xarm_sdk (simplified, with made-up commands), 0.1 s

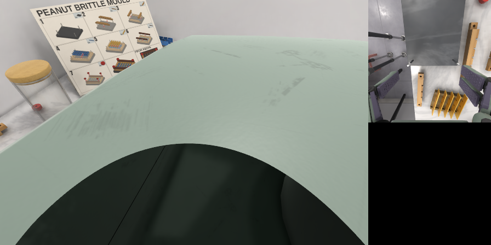R 550 45 113, 0 0 -100, 100 5 0, 120. Base. Head -69 46. Camera 186 -76 408, 25 -65 -72, -93 -36 0
arm.set_servo_cartesian([550.4, 44.8, 113.3, -179.8, -0.1, 93.1])
arm.set_gripper_position(849)
base.move(0.0, 0.0, 0.0)
head.move(-68.7, 45.8)

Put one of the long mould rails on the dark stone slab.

arm.set_servo_cartesian([549.9, 45.1, 113.7, -179.8, -0.1, 93.1])
base.move(1.9, -5.2, -0.1)
